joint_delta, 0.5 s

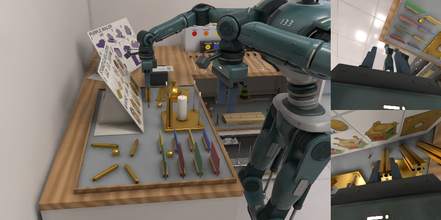R joints 89 37 -104 67 -85 77 -150, 574 -270 106, 0 0 -100, -1 -100 0, 22. L joints 114 72 -98 116 -77 100 -125, 382 324 284, 0 0 -100, 18 -98 0, 47. Torso joints 486. Base. Camera 613 1070 665, -8 -88 -46, -100 9 -1

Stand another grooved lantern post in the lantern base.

R588510499518542573501478 L502499501498502503500500 T498 B500500500
